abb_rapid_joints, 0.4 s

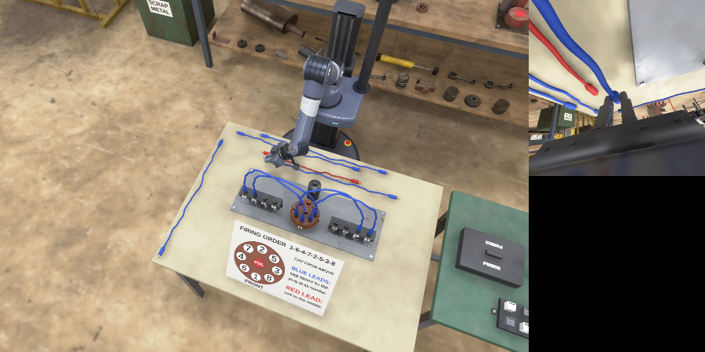R joints 1 51 95 -55 51 -47, 485 -148 62, -2 -64 -77, 100 -2 -1, 15. Torso joints 539. Base. Camera 1329 211 1529, -45 -20 -87, -37 93 -3
MoveAbsJ [0.8,50.7,94.8,-55.4,51.2,-47.5], vmax, fine, tool0;
g_MoveTo 15.3;
Set_torso [539.2];
Set_base [0.0,0.0,0.0];

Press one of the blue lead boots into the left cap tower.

MoveAbsJ [4.3,46.4,86.9,-30.1,51.8,-68.4], vmax, fine, tool0;
g_MoveTo 0.3;
Set_base [0.1,0.2,0.0];
